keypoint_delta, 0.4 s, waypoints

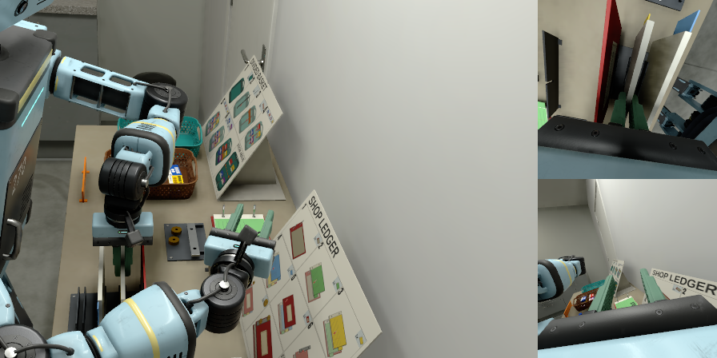R 44 648 983, 22 -17 96, 98 0 -22, 44. L -200 842 1042, -1 100 0, -98 -1 -19, 8. Base. Camera 965, 5 50 86, 99 -11 0

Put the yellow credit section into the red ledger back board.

R500500500 L500468500507500501493500499 B500500500
